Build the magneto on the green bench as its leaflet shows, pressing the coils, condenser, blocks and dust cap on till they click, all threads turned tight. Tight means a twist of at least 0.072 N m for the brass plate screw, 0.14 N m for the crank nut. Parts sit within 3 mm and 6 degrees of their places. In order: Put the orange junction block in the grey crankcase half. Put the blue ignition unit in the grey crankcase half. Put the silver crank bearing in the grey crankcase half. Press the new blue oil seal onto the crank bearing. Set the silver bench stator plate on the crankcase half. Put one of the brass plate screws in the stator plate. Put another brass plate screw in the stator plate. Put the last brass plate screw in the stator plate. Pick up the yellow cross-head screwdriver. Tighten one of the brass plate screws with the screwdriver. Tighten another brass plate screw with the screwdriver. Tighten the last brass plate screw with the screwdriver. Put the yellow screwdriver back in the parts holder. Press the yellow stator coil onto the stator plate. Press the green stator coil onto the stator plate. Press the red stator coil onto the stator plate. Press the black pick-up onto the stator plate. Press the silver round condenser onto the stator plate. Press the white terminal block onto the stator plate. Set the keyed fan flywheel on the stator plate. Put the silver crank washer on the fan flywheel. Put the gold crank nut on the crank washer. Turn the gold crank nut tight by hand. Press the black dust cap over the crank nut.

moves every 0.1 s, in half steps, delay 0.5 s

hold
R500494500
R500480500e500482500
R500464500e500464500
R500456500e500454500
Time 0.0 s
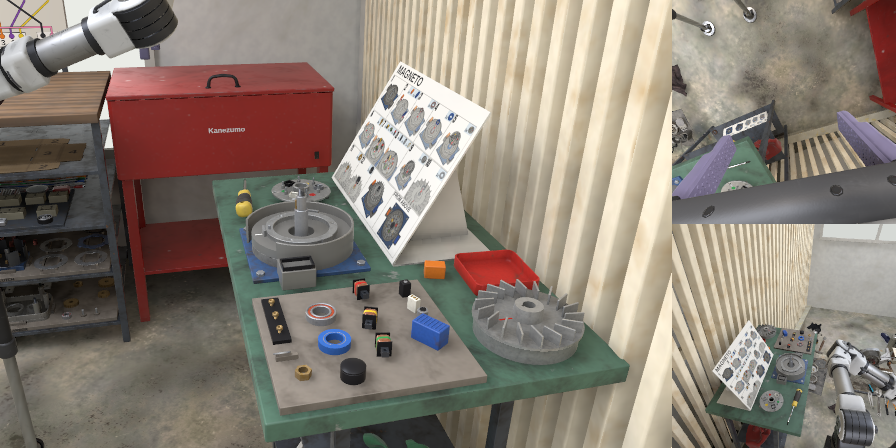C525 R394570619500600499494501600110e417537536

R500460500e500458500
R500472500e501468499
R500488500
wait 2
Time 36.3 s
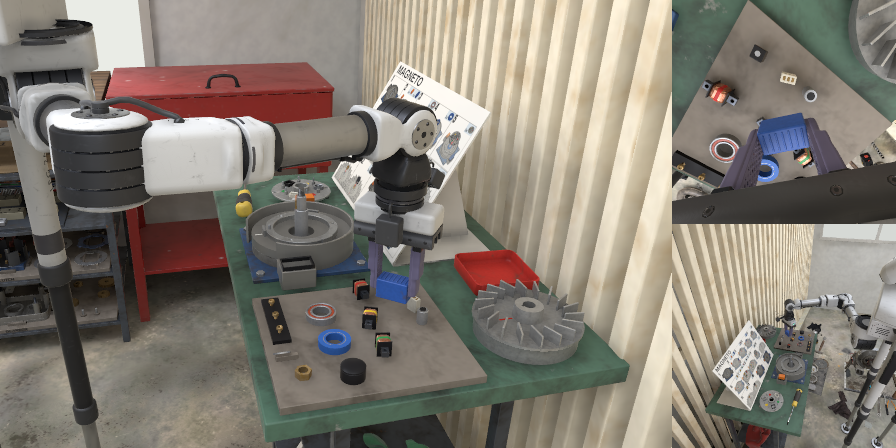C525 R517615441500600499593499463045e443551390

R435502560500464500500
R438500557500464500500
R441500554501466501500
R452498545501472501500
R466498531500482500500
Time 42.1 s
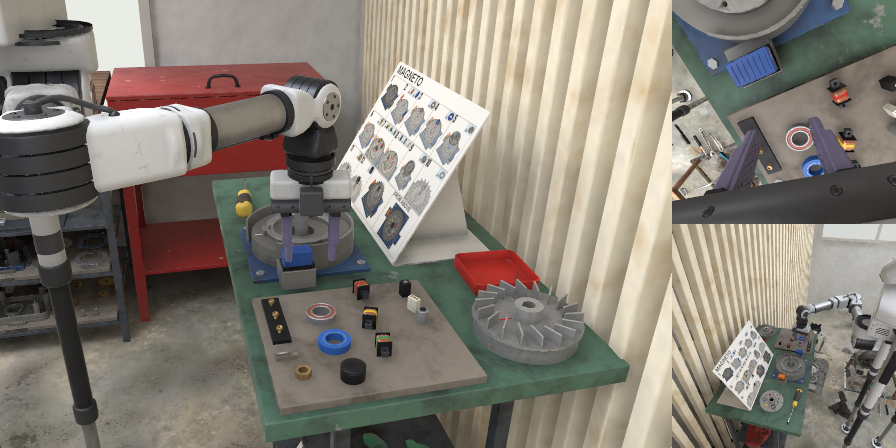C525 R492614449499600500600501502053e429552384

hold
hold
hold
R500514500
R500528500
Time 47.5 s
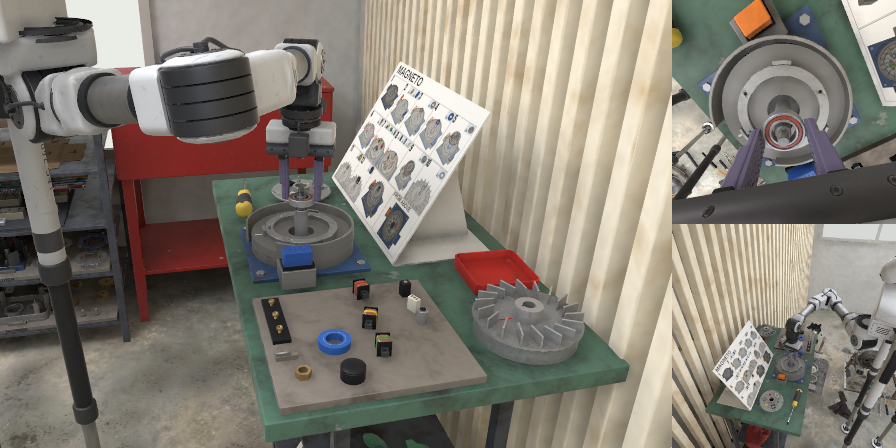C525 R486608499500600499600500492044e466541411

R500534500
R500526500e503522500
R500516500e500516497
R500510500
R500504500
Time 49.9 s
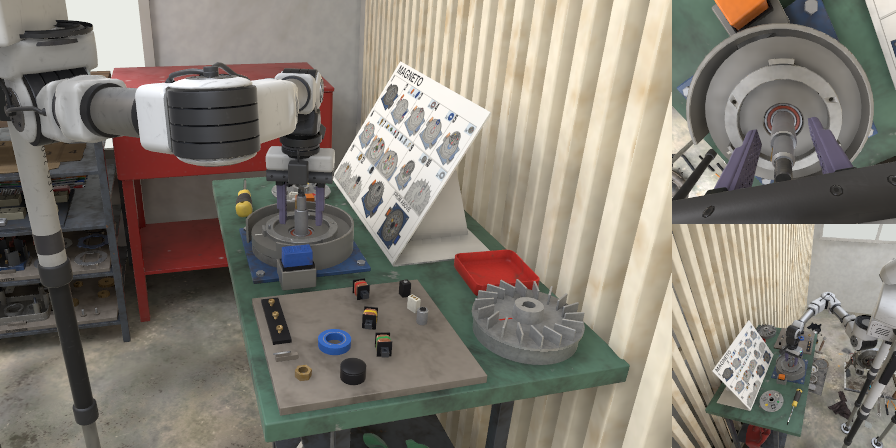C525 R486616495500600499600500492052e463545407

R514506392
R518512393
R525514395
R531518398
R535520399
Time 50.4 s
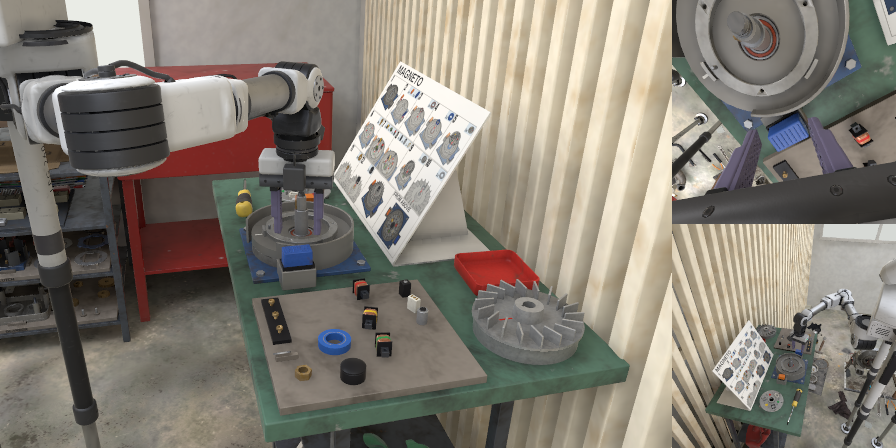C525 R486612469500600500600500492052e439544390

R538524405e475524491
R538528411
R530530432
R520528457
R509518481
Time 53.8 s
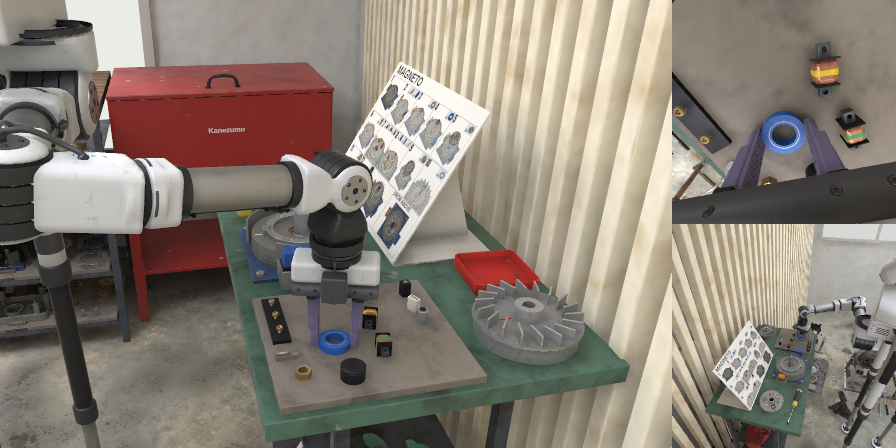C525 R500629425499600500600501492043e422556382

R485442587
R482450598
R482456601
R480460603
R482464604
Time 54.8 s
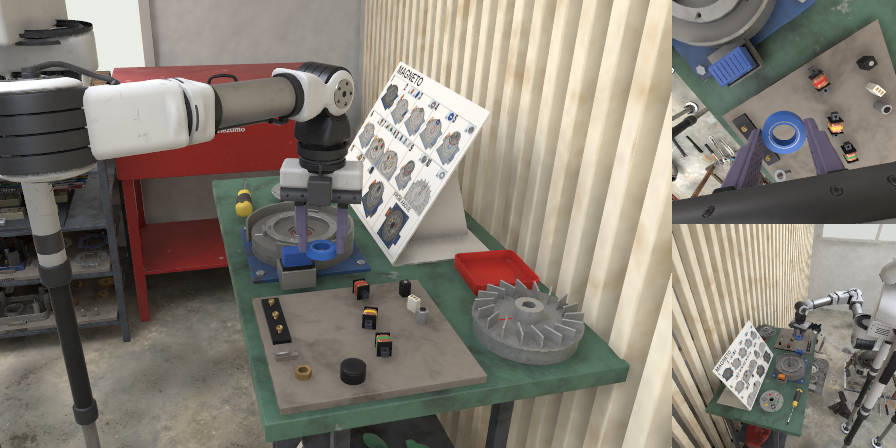C525 R494605456500600499600500492043e437541389

R482490598e570492561
R486502579e556498552
R491510555
R496508525
hold
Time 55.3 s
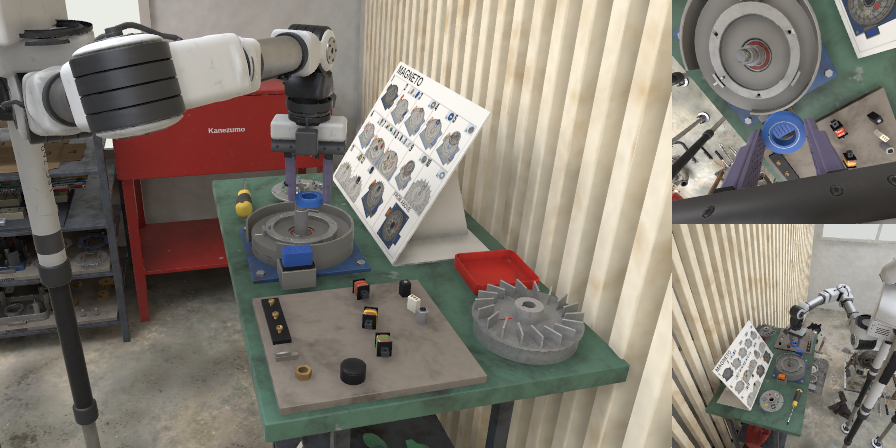C525 R489598484500600499600500492043e455534403

R500500500
hold
R500502500
R500510500
R500520500
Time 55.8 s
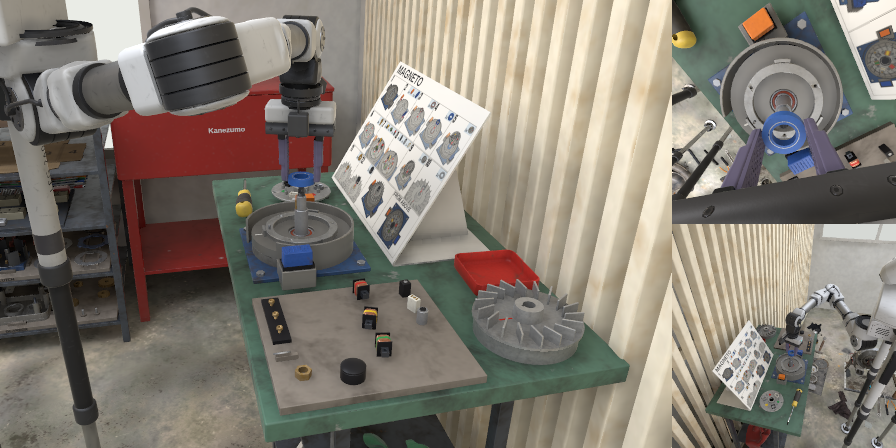C525 R486599499500600499600500492043e464533412

R500532500
R500540500
R499538501
R499532501
R500526500
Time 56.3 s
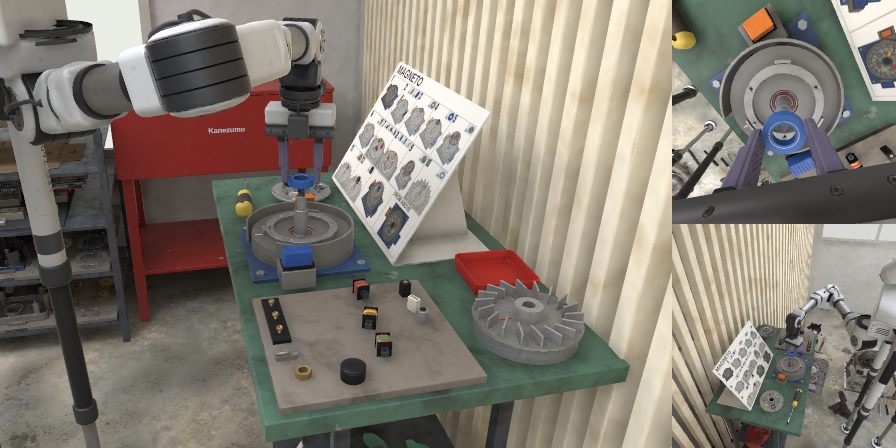C525 R486601499500600499600500492043e464534412

R500522500
R500528500
R500538500
R500542500
R500540500
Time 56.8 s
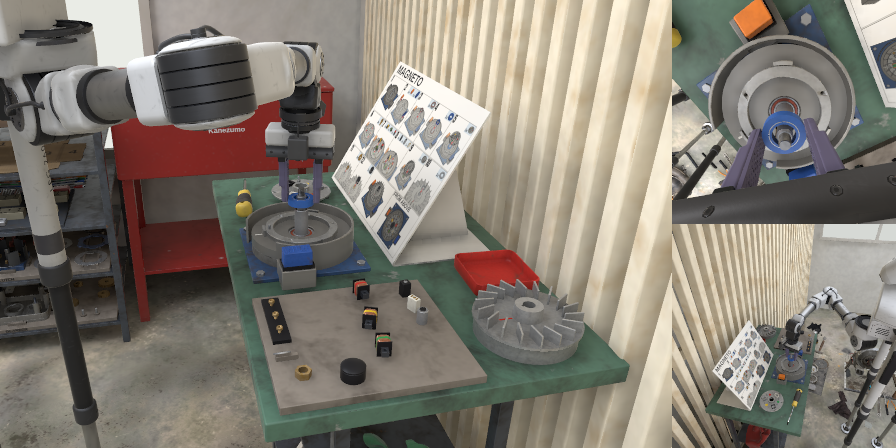C525 R486610499500600499600500492043e466538412

R500532500
R500522500
R500514500
R500512500
hold
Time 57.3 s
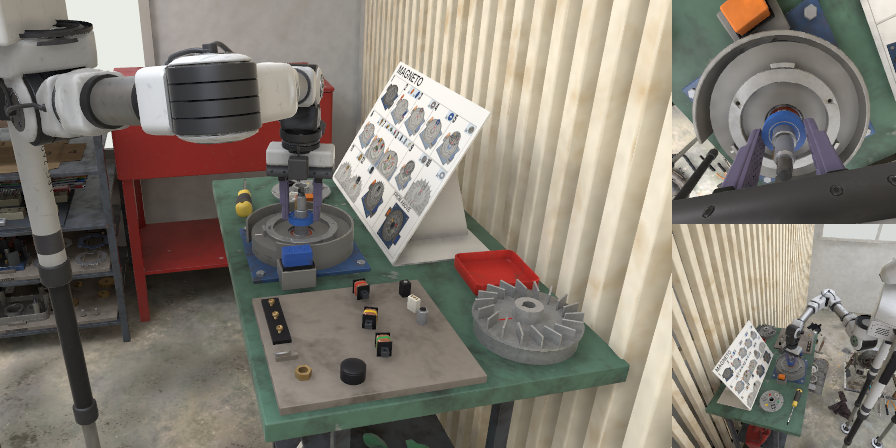C525 R486619499500600499600500492043e468543412

hold
R500506500500500500510
R500506500500500500509
hold
hold
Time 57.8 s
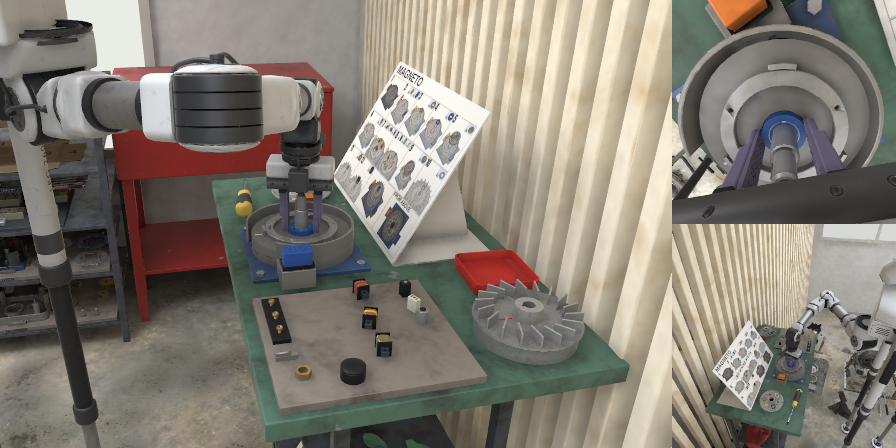C525 R486622499500600499600500492043e468544413

hold
hold
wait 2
R500492500
R498478504
R499462525500502500500
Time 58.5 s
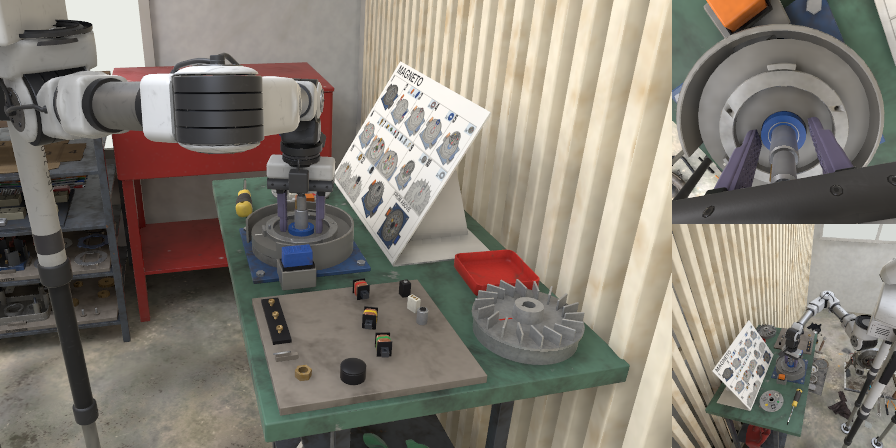C525 R486623499500600499600500492052e468545413

R498458551500504500500
R498466575500508500500
R496480593500508500491
R494492603500508500500
R496500605500508500500
R497506603500510500500
R496510602501510499500
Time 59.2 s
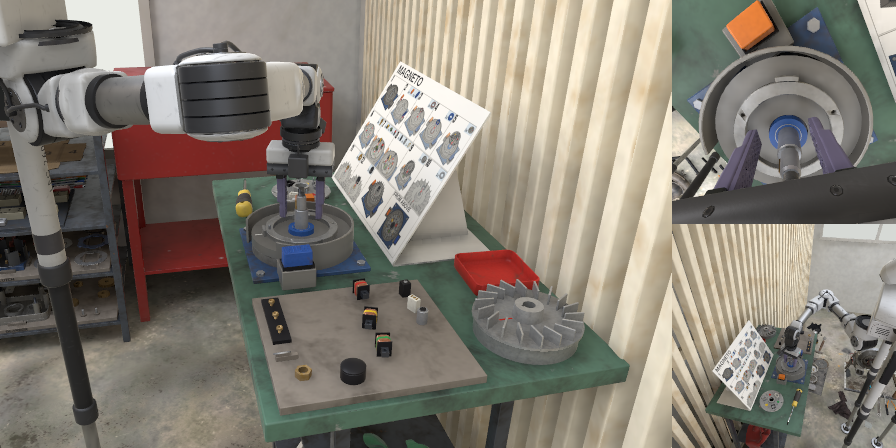C525 R485615506500600499600500490052e473541420

R496514602501508499500
R496516602501508499500
R498520598500508500500
R497524588501508501500
R496526566503506500500
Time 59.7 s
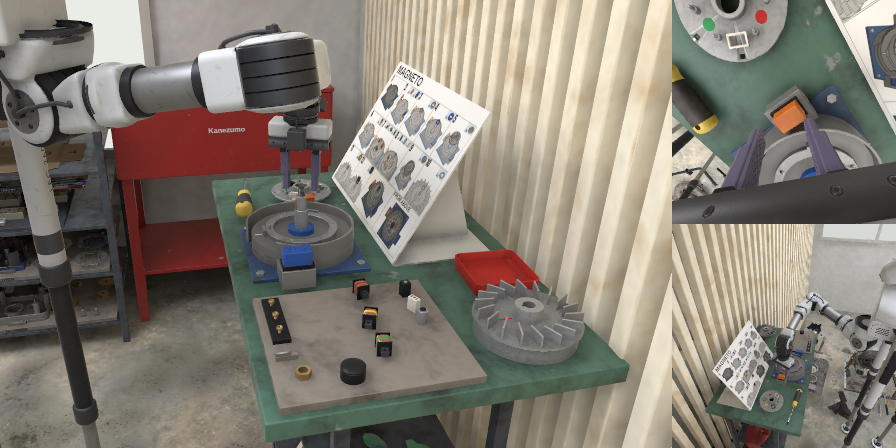C525 R484614532500600499598500482043e485541446

R498524542501504499500
R499514520
hold
R500500500
R500500500
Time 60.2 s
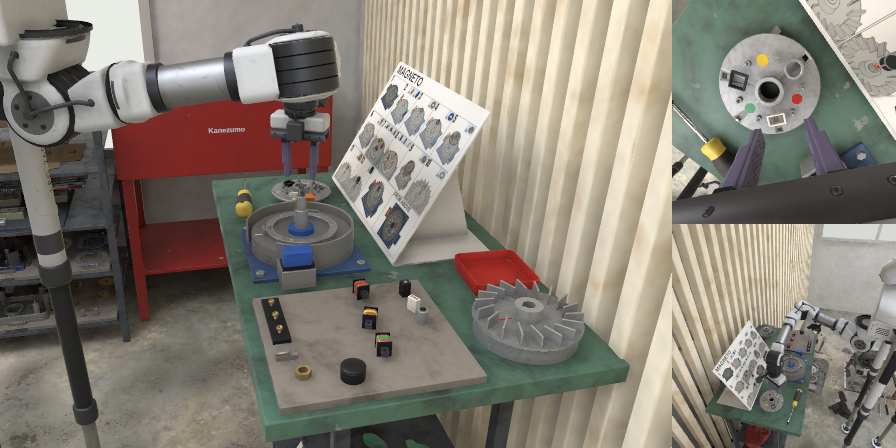C525 R483620557499600499597501475043e489545470

R500504500
R500520500
R501534501
R501534501
R500524500
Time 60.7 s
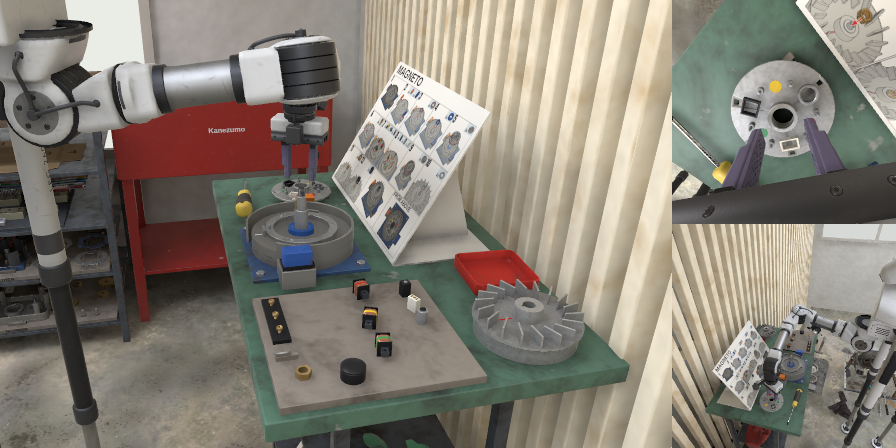C525 R483622561500600499596500474043e489546473

R500512500
R500504500
hold
R500500500500500500460
R500500500500500500460
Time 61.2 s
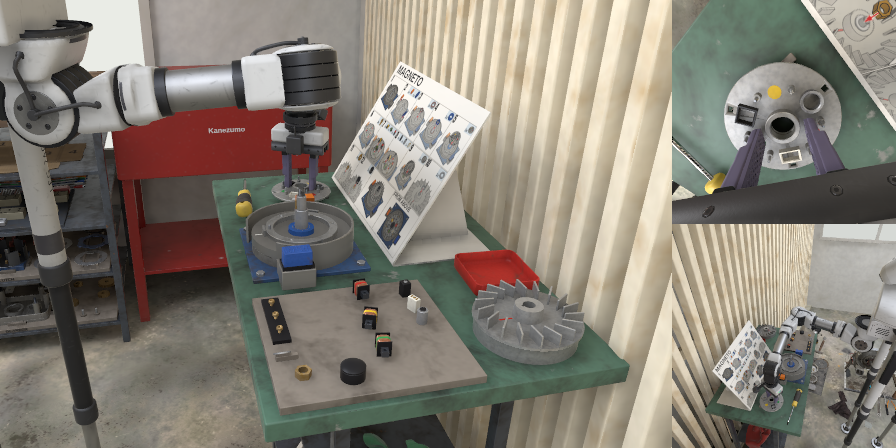C525 R483629561500600499596500474043e489550473

R500500500500500500460
hold
R500500500500500500490
R500500500500500500490
R500500500500500500490
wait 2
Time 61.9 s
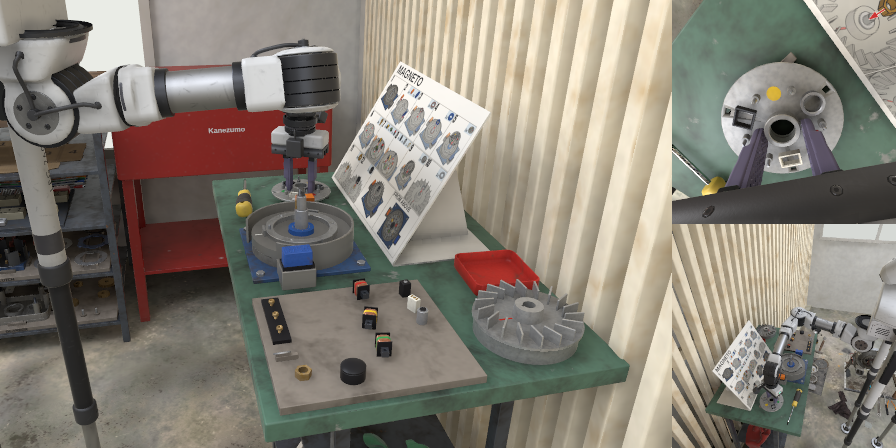C525 R483629561500600499596500474035e489550474

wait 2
R500486500
R500470497
R501450483
R500438465e496472457
R502434443
R503438427
R503442418
R502448414
R502452411500502500500
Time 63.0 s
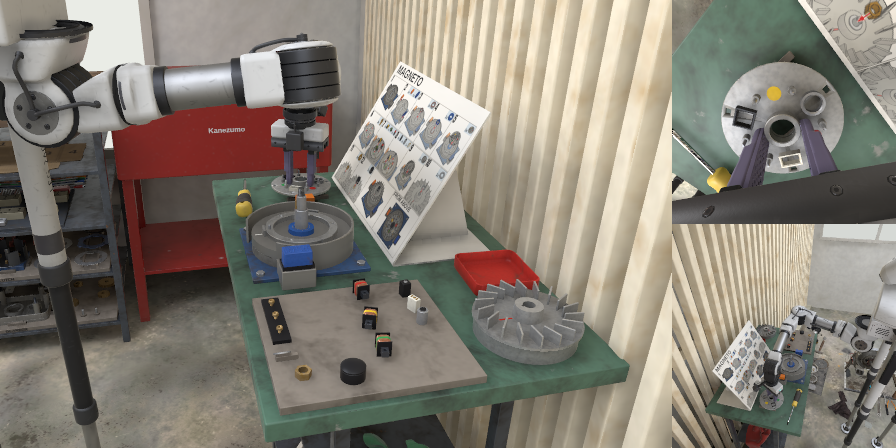C525 R483622559500600499596500474035e489545469

R502454408
R504458407
R502462405499500501500
R502466405
R504472404
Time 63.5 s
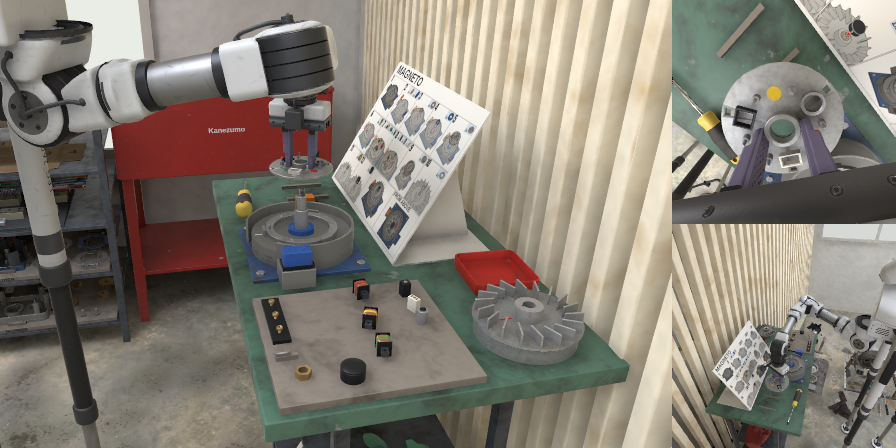C525 R484607539500600500596500473035e484537447

R502482405
R503492412
R503508435
R502518460
R501516483
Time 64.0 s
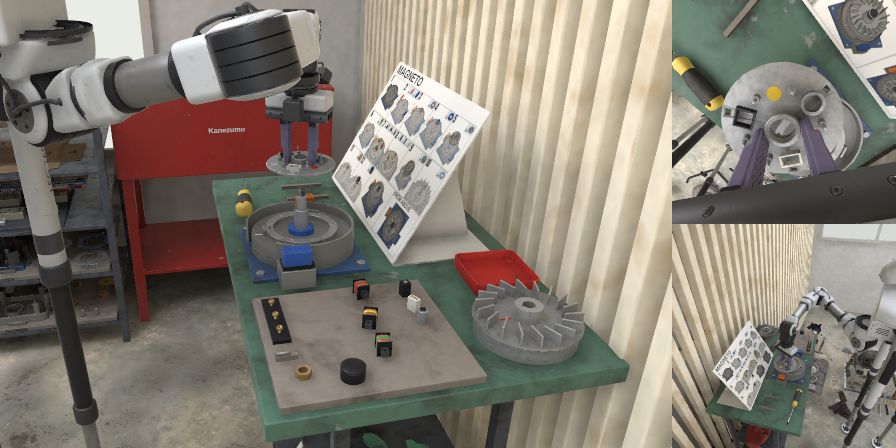C525 R485597514500600500596500473035e472533422

R500506494500502500500
hold
hold
R500508503
R500520503
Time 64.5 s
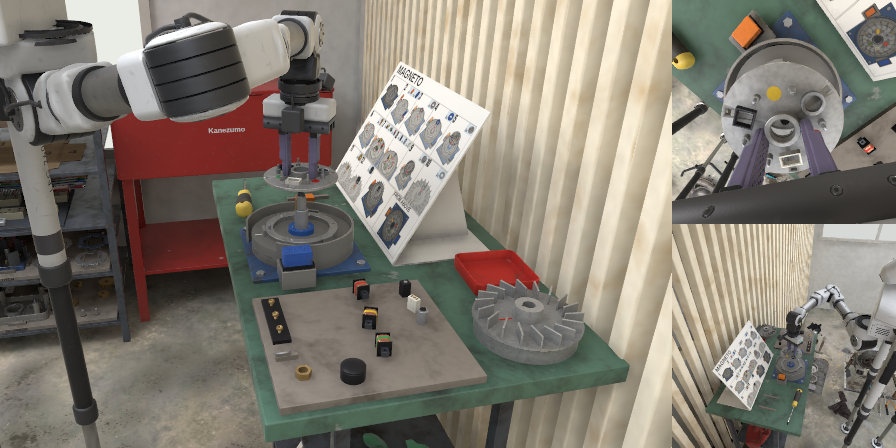C525 R485598497500600499596500473035e463535410

R500532503
R500538500
R500538500
R500530500
R500524500
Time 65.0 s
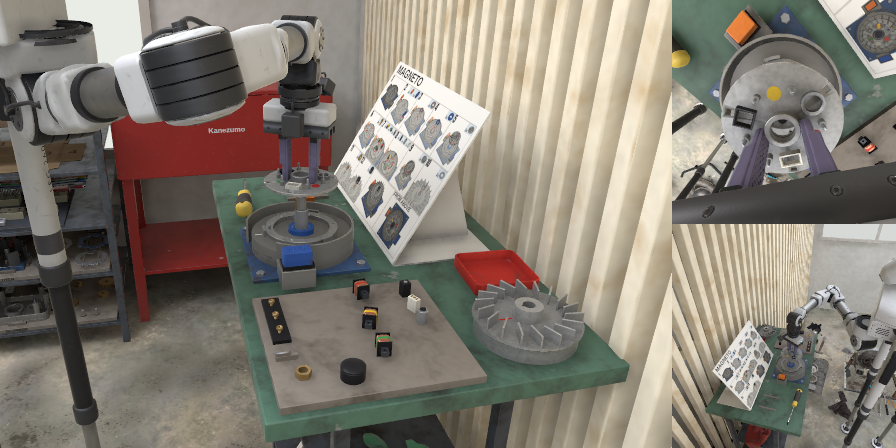C525 R485599497499600499596500472035e463536410

R500520500
R500526500
R500532500
R500532500e506524500
R500526500
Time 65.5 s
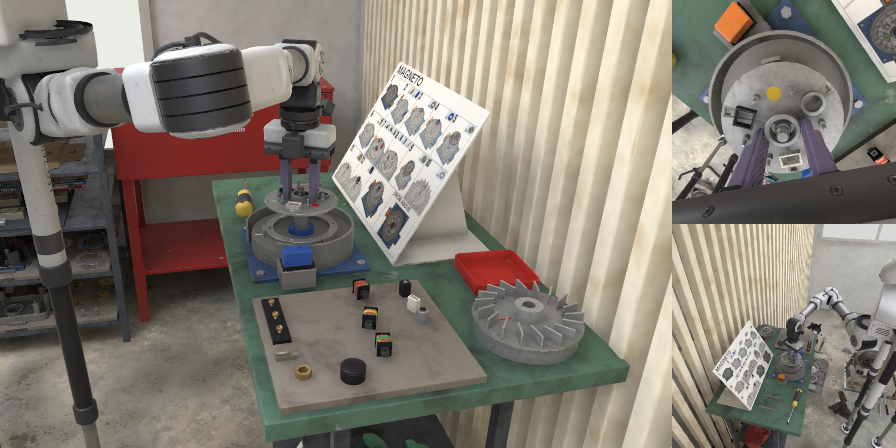C525 R485608497500600500596500472035e465540410

R500518500
R500512500
R500510500
R500508500
hold
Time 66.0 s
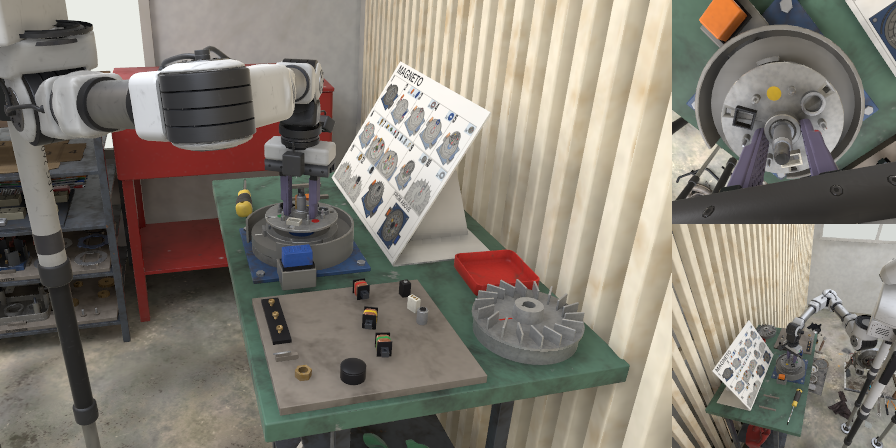C525 R485616497499600500596500472035e466545410

hold
R500504500500500500510
R500504500500500500507
hold
hold
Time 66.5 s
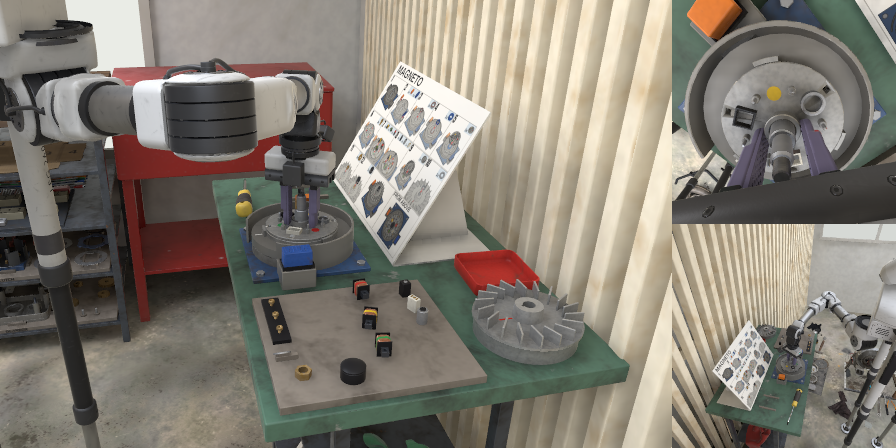C525 R485619497500600500596500472035e467546410

hold
R500502500
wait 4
R500476500
R500448500
R500424500
R496418496500502500500
R487424471500514500500
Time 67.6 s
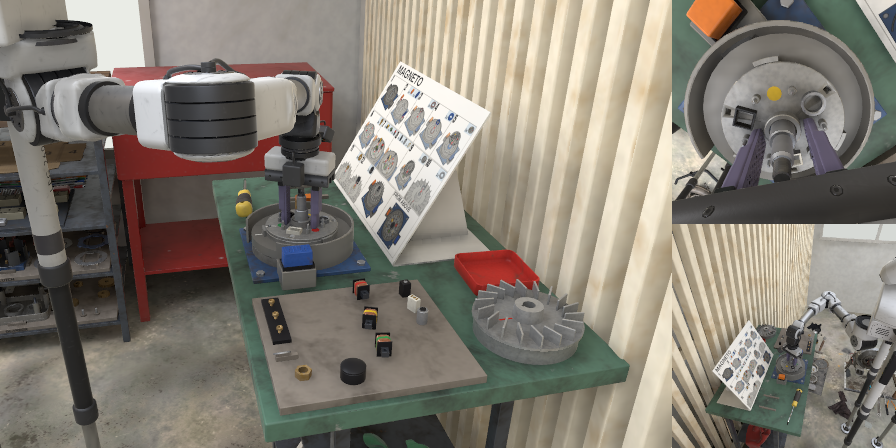C525 R485619497500600500596500472042e467546410

R475438444500528500500
R466470419500536500500
R463500407499536501476
R466524401499536501500
R474534401500536500500
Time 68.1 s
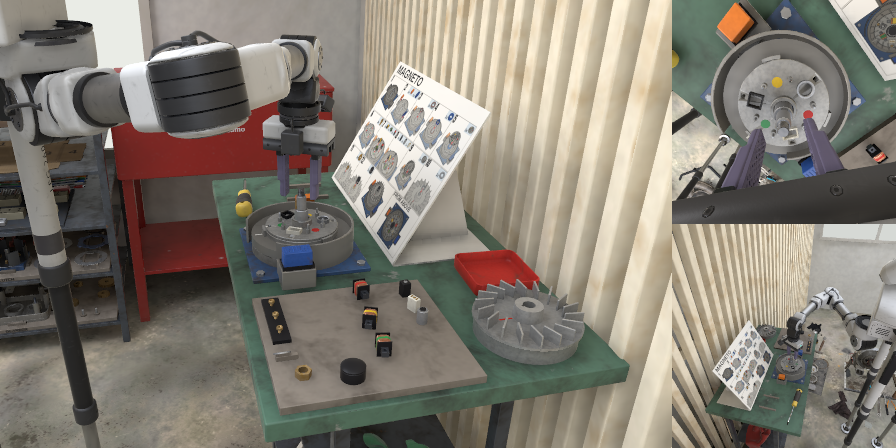C525 R484602495500600500595500469042e462537408

R483540402500536500500
R490544401500536500500
R497548402499538501500
R504552404499536501500
R511554408499536499500e434532482
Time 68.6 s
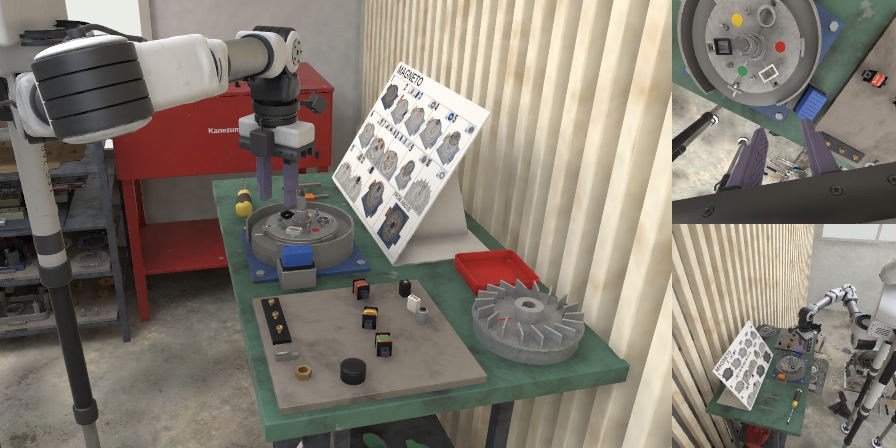C525 R476602472500600500580500440022e437537390

R512554418499534499500
R509548440500526500500
R507538461500518500500
R504520480
R500506494
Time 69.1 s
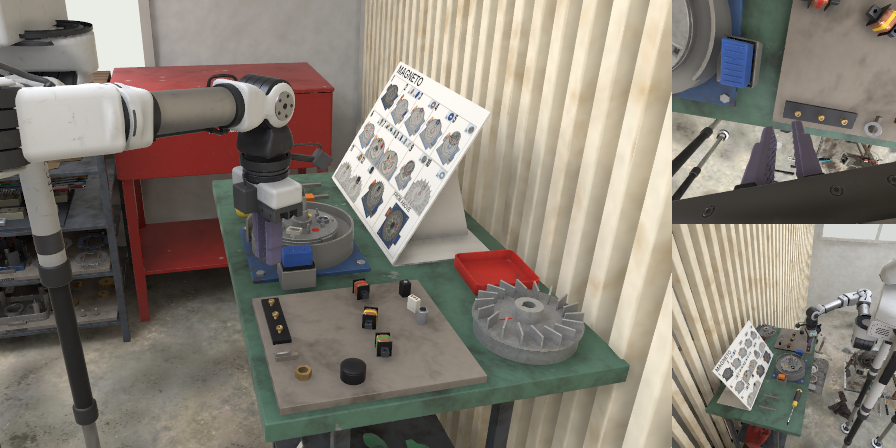C525 R476614447500600500556500417018e415544382

hold
R500500500
R500502500
R501514501
R500528503
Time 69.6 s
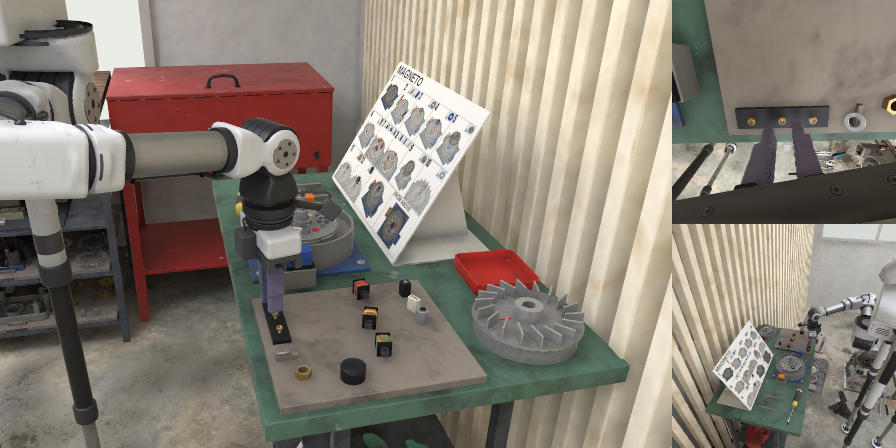C525 R478622437500600500543500410018e409548380

R500528503
R500520500
R500510500
hold
hold
R500500500500502500482
